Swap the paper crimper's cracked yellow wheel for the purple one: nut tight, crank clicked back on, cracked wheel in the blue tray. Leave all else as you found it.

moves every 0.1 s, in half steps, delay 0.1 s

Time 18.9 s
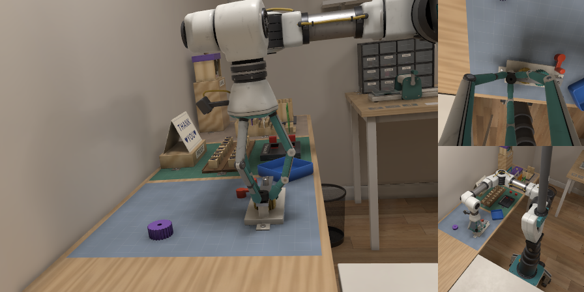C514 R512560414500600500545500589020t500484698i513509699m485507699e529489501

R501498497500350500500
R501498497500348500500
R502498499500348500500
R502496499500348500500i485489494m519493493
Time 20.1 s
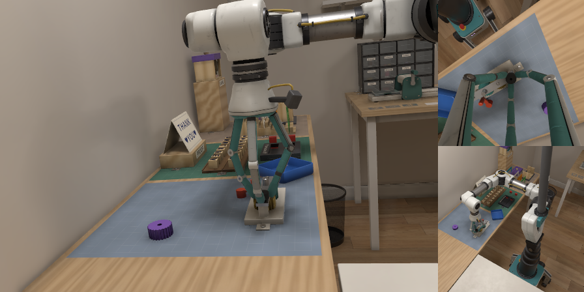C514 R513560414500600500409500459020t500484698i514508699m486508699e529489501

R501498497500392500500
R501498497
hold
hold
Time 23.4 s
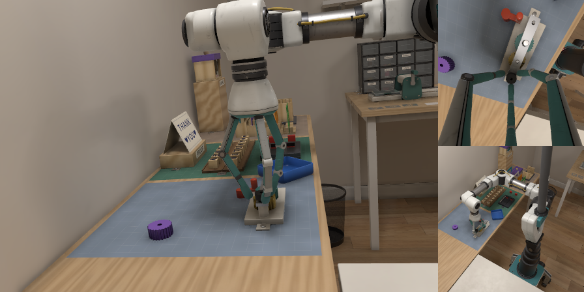C514 R512560414500600500590500457032t500478700i519511700m481511699e529488501

R501498497500648500500t500503500i497499500m502499500e500494500
R503498497500628500500t500506500i495498500m504497500
R501498497500602500500i496498500
R501498497500566500500t500506500i496497500m504498500
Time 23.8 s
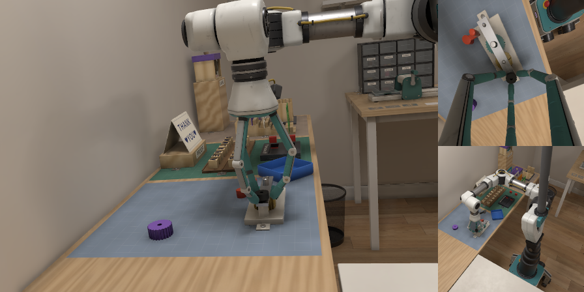C514 R512560414500600500532500405026t500481700i517510700m483510699e529488501

R501498497500532500500t500501500i500500499m504498500
R503498497500484500500m501500500
R503500497500438500500t500507497i491496497m506496497
R503500497500398500500t500512496i486492496m511493496
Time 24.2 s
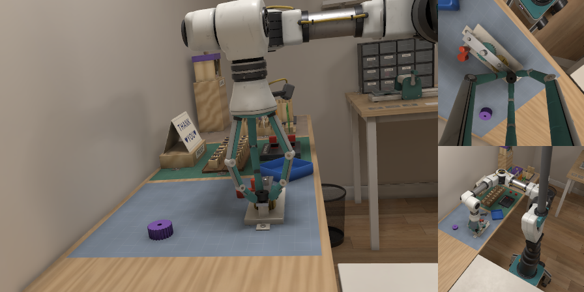C514 R512560414500600500507500400024t500482700i517509699m485509700e529487501

R501498497500370500500i489493497m511494496
R501498497500356500500t500512496i489492496m513494495
R501498497500350500500
R501498497500348500500i489491496m513494496
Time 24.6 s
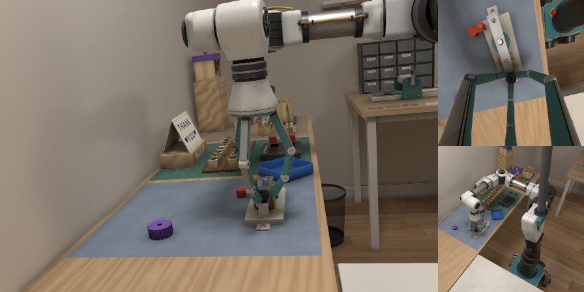C514 R512560414500600500563500423021t500484699i514509699m485508699e529488501

R501498497500348500500t500511497
R501498497500348500500
R501498497500348500500
R501498497501348502500
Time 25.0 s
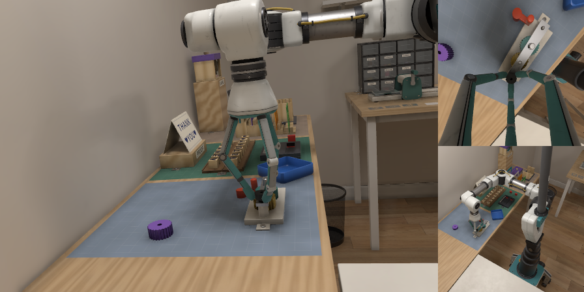C514 R512560414500600500600500494021t500484699i515509699m485508699e529488501

R502498499501348502500
R502498499500348500500
R502498499500348500500
R502498499500348500500
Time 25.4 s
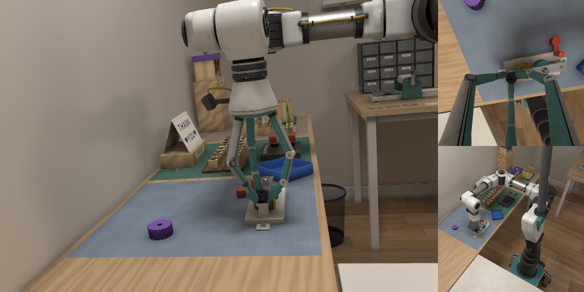C514 R512560414500600500572500569021t500484699i515509699m485508699e529489501

R502498499500348500500
R502498499500348500500
R501498497500348500500
R499498498500346500500t500512496i487490495m514492495
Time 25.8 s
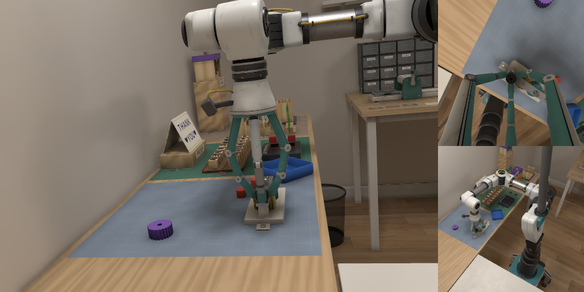C514 R513560414500600500498500600021t500484699i515509699m485508699e529489501

R499498498500346500500t500511497i489490496m512493496
R499498498500348500500
R501498497500348500500t500512496i488490495m515493494
R501498497500348500500t500514495i486489494m517492493
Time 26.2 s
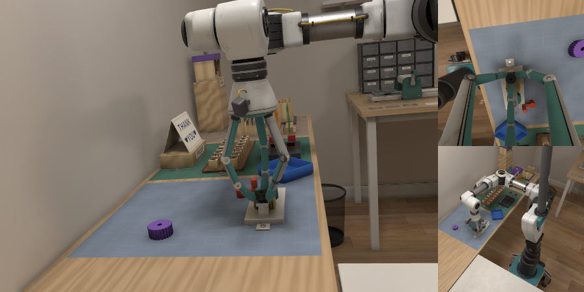C514 R512560414500600500424500565021t500483700i514508699m485508699e529489501

R501498497500348500500t500516495i484488493m518491493
R501498497500348500500
R501498497500348500500t500515495
R501498497500346500500
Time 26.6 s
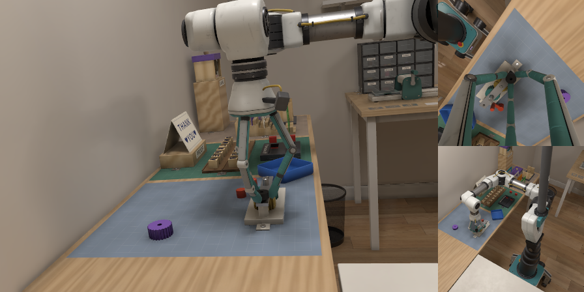C514 R513560414500600500401500489020t500484700i514508699m486508699e529489501

R501498497500354500500t500513496i487489495m515492495
R501498497500392500500t500511497i489491496m512494496
R501498497500438500500
hold
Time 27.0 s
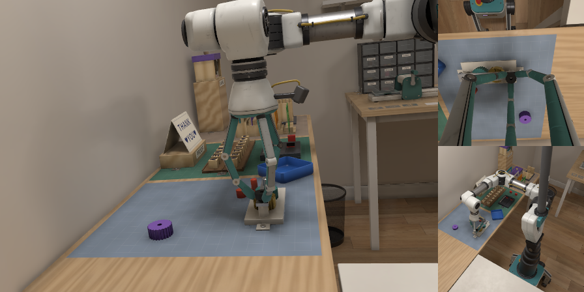C514 R512560414500600500437500422020t500483700i515508699m486508699e529489502

hold
hold
hold
R501498497500506500500t500506498i494495498m506497498
R501498497500518500500t500499500i500500501m501500500
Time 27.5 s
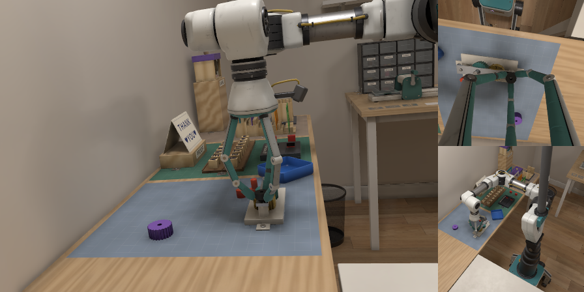C514 R512560414500600500446500416020t500483700i515508699m486508699e529490502

R501498497500556500500i501500500m499500500
R501498497502598499500t500499500i501501500m498501500
R501500497502630499500t500498500i501501499m498501500
R501498497502646499500t500497500i502502500m498501500
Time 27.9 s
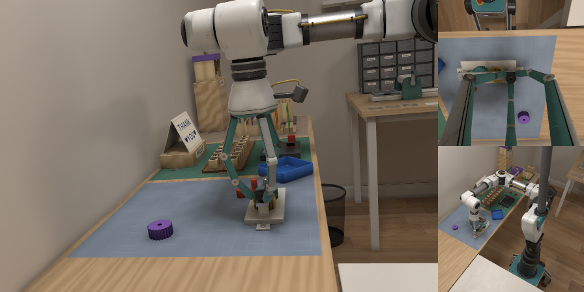C514 R512560414500600500428500431024t500481700i517508700m484509699e529490502

R501498497501652502500t500496500i503502500m497501500
R502498499501654502500t500498500i502502500m498501500
R504498499501654502500
R502498499500652500500e501496504
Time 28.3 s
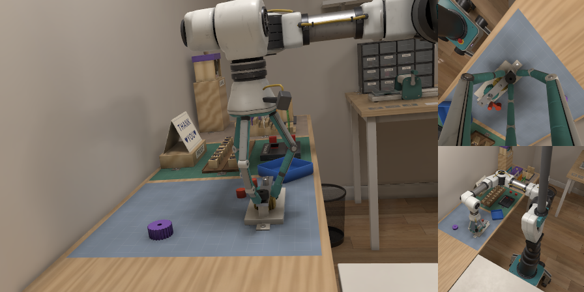C514 R512560414500600500400500504031t500477700i519511700m481510699e529489501

R501498497500652500500
R501498497500652500500
R501500497500654500500
R501500497500654500500
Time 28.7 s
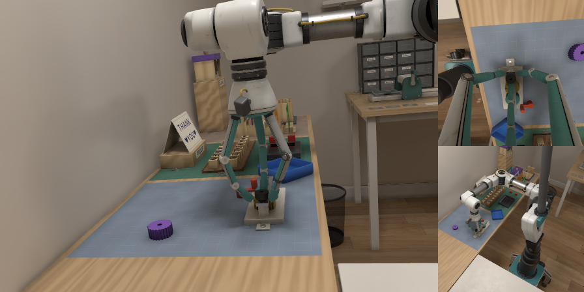C514 R512560414500600500435500576032t500477700i519511700m481511699e529489501

R501498497501654502500
R501498497501654502500
R501498497501652502500
R501498497500652500500
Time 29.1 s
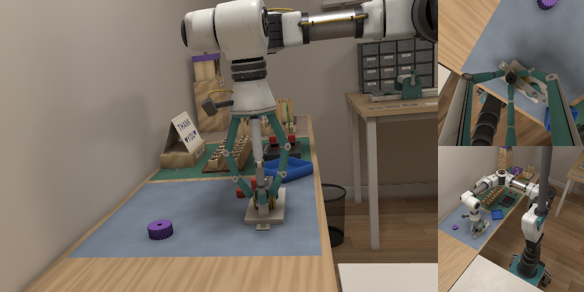C514 R512560414500600500514500599032t500477700i519511700m481511699e529489501

R502498499500654500500
R502498499500654500500
R501498497500654500500
R501498497500654500500
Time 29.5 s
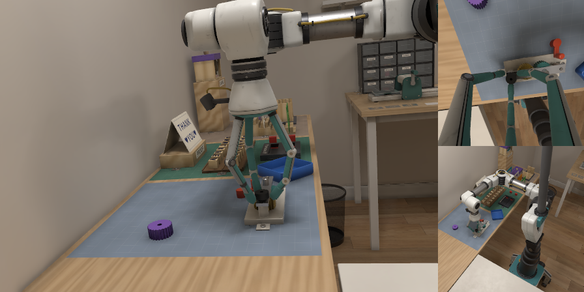C514 R512560414500600500583500556032t500477700i519511700m481511699e529489501

R501498497500654500500e500494500
R501498497500652500500
R501498497500652500500
R501498497500652500500
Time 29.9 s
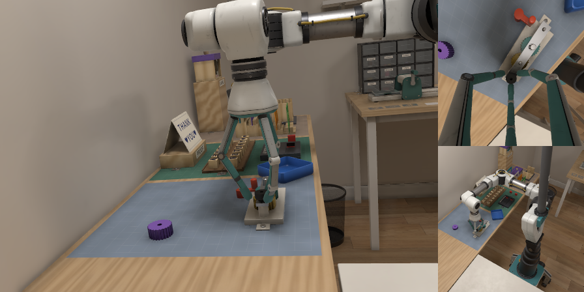C514 R512560414500600500597500477032t500477700i519511700m481511699e529488501

R501500497500654500500
R501498497500650500500t500504500i497499500m503499500
R501498497500630500500t500506500i495498500m504498500
R501498497500602500500t500506500i496497500m504498500
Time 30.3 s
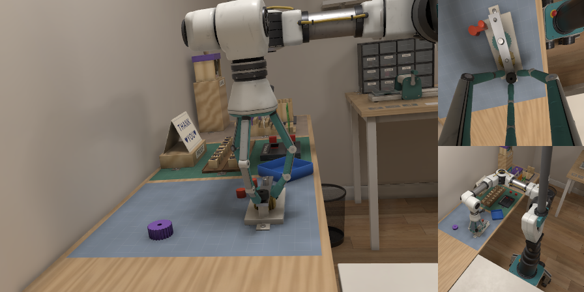C514 R512560414500600500548500413030t500478700i519511700m482510699e529488501

R502498499500564500500t500506500i496497500m504498500
R501500497500530500500t500501500i499500500m504497500
R503500497500482500500t500506498i492497498m506496498
R503500497500438500500t500511496i486493495m512492495
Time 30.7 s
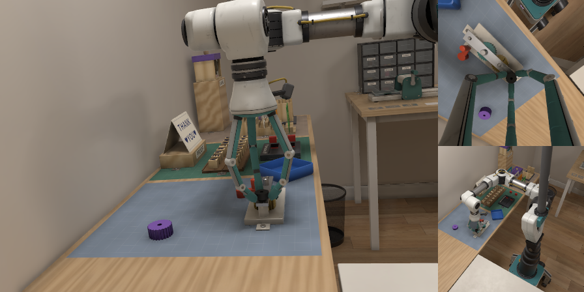C514 R512560414500600500506500400023t500483701i517509700m485509700e529487502

R503498497502398499500t500512496i486493495
R501498497502372499500m512494495
R501498497500358500500i489491495m513495495
R501498497500352500500
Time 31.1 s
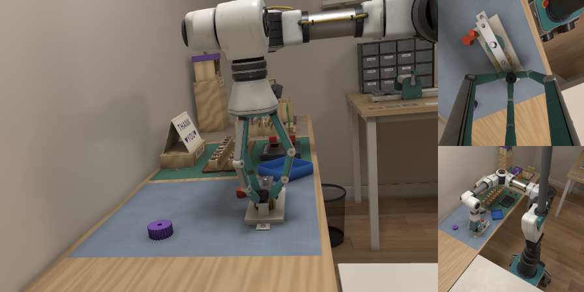C514 R512560414500600500547500412020t500484700i514510699m485507699e529488501

R501498497500348500500
R501498497500348500500
R501498497500348500500
R501498497500348500500
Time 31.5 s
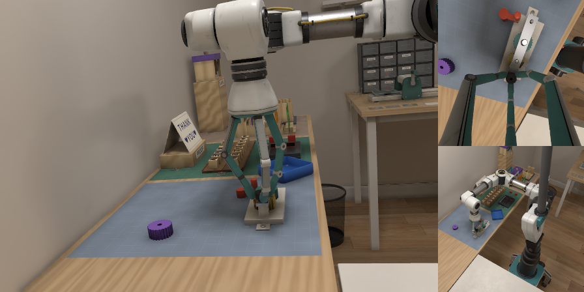C514 R512560414500600500596500473020t500484700i514509699m485508699e529488501

R502498499500348500500t500510497i490490496m513495496
R502498499500348500500
R502498499500348500500
R502498499500348500500
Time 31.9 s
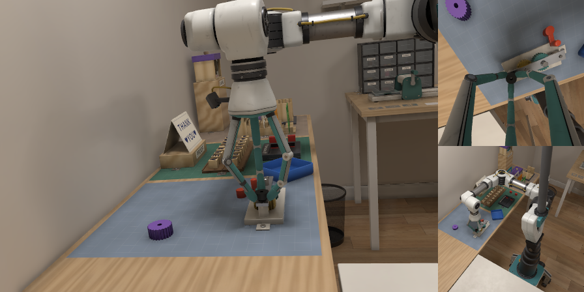C514 R512560414500600500585500553020t500484700i515509699m486508699e529489501

R502498499500346500500
R502498499500346500500t500511496i489490495m515494495
R501498497500348500500t500512496i487489495m516493494
R499498498500348500500t500514495i485489494m518492493
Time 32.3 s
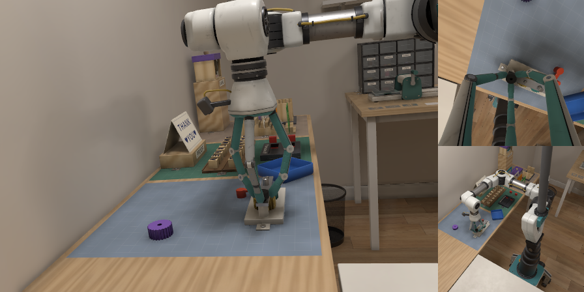C514 R513560414500600500518500598020t500484700i515509699m486508699e529489501

R499498498500348500500i484488493m519492493
R499498498500348500500t500513496i486489494m517493494
R499498498500348500500t500514495i485488493m519492493
R499498498500348500500i485488494
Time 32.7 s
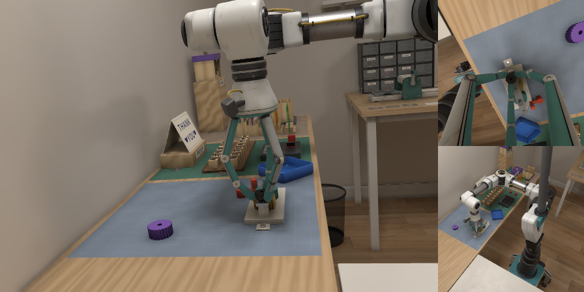C514 R513560414500600500440500580020t500484699i514508699m486508699e529489501

R499498498500348500500
R501496497500348500500
R501496497500348500500
R501498497500348500500
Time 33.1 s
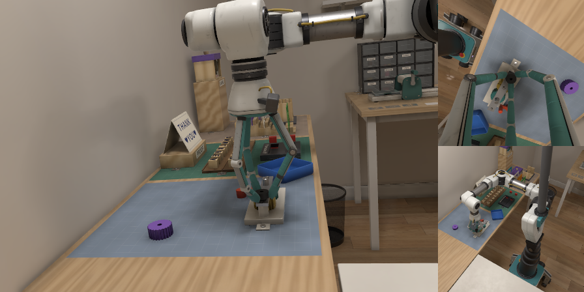C514 R513560414500600501400500510020t500484699i515508699m486508699e529489501

R501498497500346500500
R501498497500354500500
R501498496500392500500
R501498496500438500500
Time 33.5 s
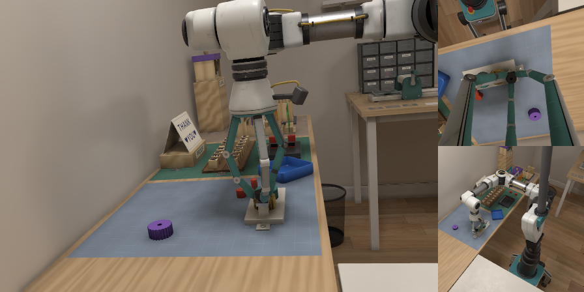C514 R512560414500600500425500433020t500484699i515508699m487508699e529489501

hold
hold
hold
Ri483489493m517491493
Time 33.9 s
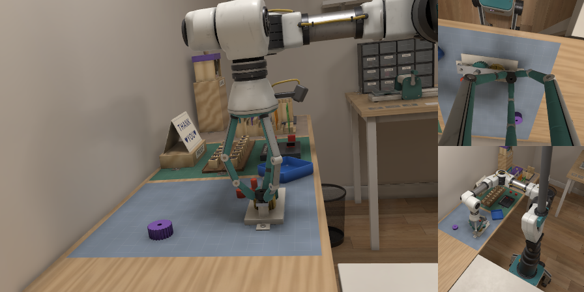C514 R512560414500600500446500416020t500484699i515508699m487508699e529489501

R501498497500504500500t500507498i491495497m509496497
R501498497500508500500t500501500i500500501m501500500
R501498497500536500500t500499500i501500500m499501500
R503498497500578500500t500499500i501501500m499501500
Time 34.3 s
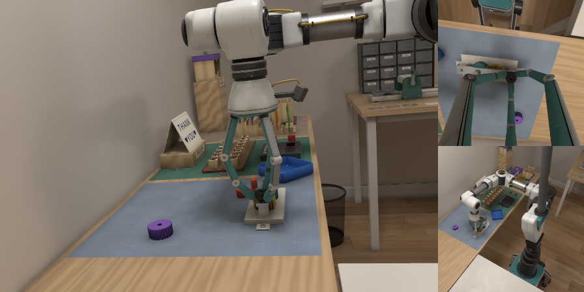C514 R512560414500600500444500417022t500482700i516508700m486509699e529489501

R503498497500618500500t500498499i501501499m499501499
R503498497500640500500t500498500i502502500m498501500
R501498497500650500500t500497500m497501500
R501498497500652500500t500498500i502501500m498501500
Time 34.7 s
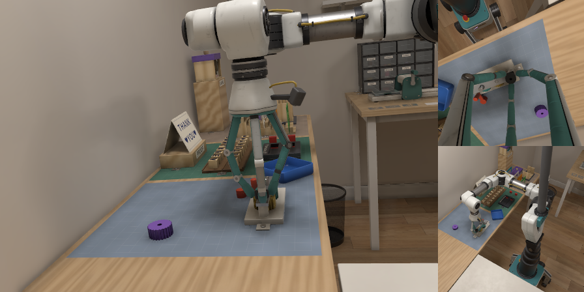C514 R512560414500600500407500463027t500480699i518510700m484510699e529489501

R502498499500654500500m498501500
R502498499500652500500i500501500e501494502
R502498499500652500500
R501498497500652500500m499500500
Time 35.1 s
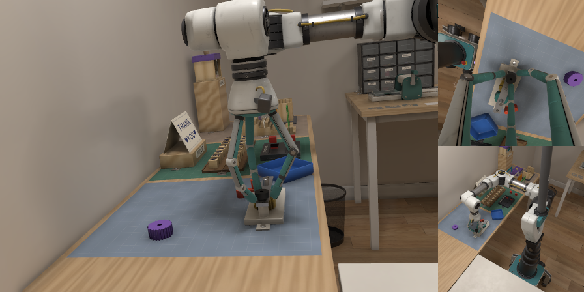C514 R513560414500600500410500544031t500478699i519511700m482511699e529489501

R501498497500654500500
R501498497500654500500t500499500
R501498497500654500500
R501498497500654500500
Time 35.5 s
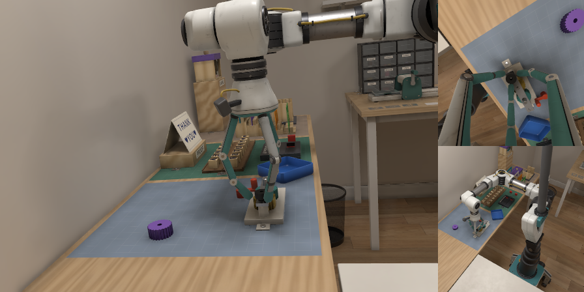C514 R513560414500600500472500596032t500478699i519511700m481511699e529489501

R501498497500654500500
R501500497500654500500
R502500499502652499500
R502500499502652499500
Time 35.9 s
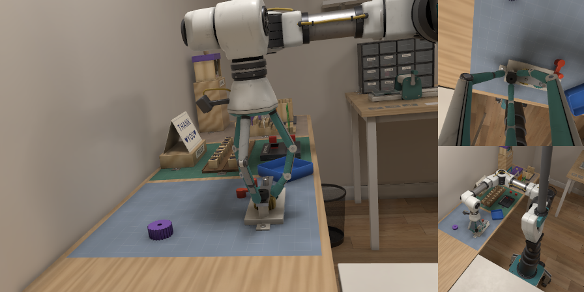C514 R512560414500600500553500585032t500477699i519511700m481511699e529489501

R502498499502652499500
R501498497501654502500
R501498497501654502500
R501498497501654502500
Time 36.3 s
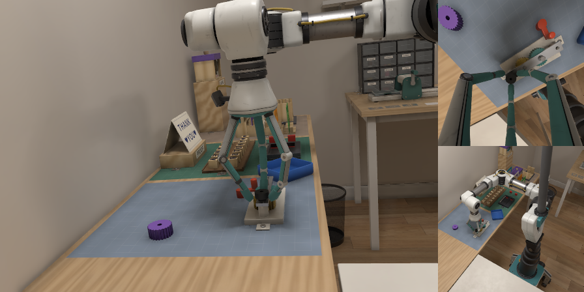C514 R513560414500600500598500518032t500477699i519511700m481511699e529488501

R501498497500652500500
R501498497500652500500
R501498497500654500500e500494500
R501498497500654500500
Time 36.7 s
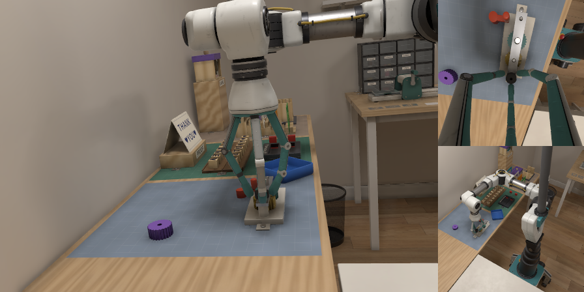C514 R512560414500600500580500439032t500477699i519511700m481511699e529488501

R501498497500640500500t500504500i495497500m503498500
R501498497500616500500
R501498497500582500500t500504501i495497500m503498501
R501498497500550500500t500504500i499500499m504498500
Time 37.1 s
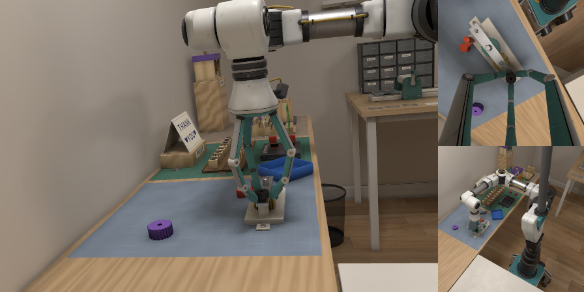C514 R512560414500600500518500402025t500481699i516509700m483510699e529487501

R501498497500508500500t500505500m504498500
R501498497500462500500t500501500i500501500m505497500
R501498497500416500500t500505498i492496498m505496498
R501498497500382500500t500509497i486492496m511494496
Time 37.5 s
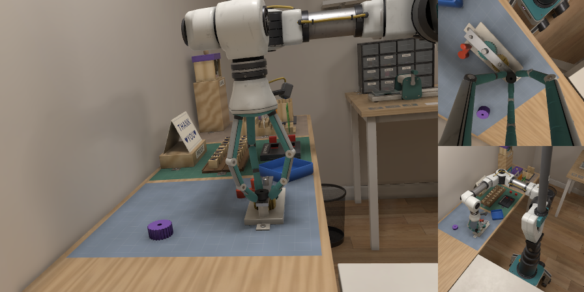C514 R512560414500600500516500401023t500482700i516510700m485508700e529487501

R501500497500362500500i489493496
R501498497500354500500t500510497i488492496m513495495
R501498497500350500500
R501498497500348500500
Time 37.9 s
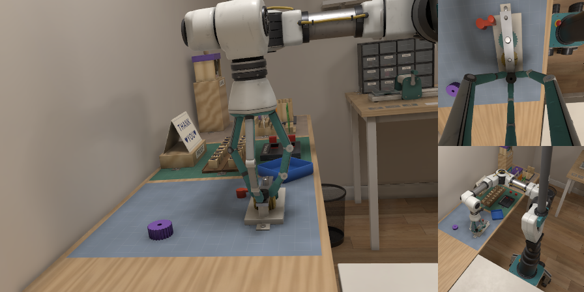C514 R512560414500600500577500437020t500483699i515509699m486508700e529488501

R501498497500348500500
R502498499500348500500
R502498499501348502500
R502498499501346502500
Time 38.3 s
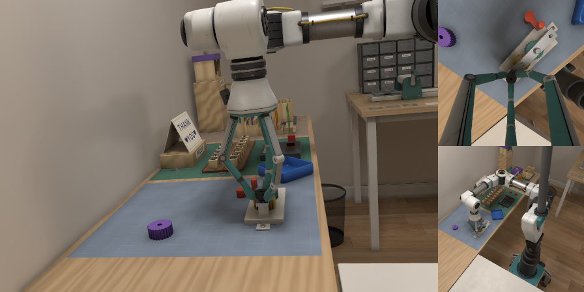C514 R512560414501600500599500514020t500484699i515509700m486508699e529488501

R502498499501346502500
R501498497500348500500
R501498497500348500500i489491496m513494495
R501498497500348500500
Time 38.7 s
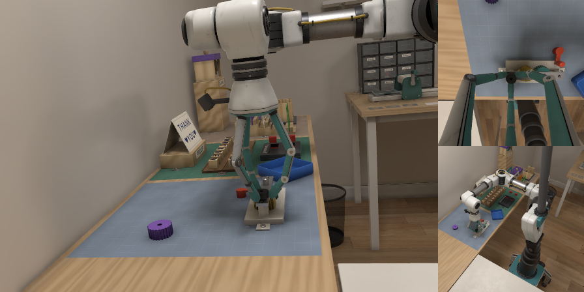C514 R512560414500600500556500583020t500484699i514509699m485508699e529488501

R501498497500348500500
R501498497500348500500
R501498497500348500500
R501498497500348500500
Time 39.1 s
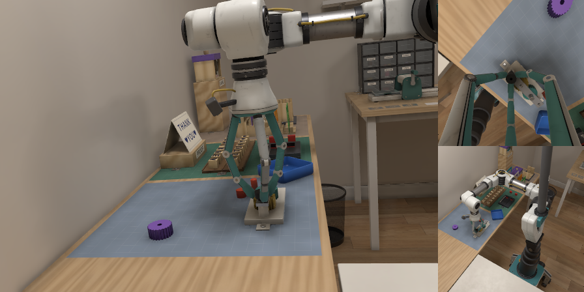C514 R513560414500600500477500597020t500484699i514509699m485508699e529489501

R501498497500346500500
R499498498500346500500
R501498497500346500500
R501498497500348500500t500510497i489490495m514494495
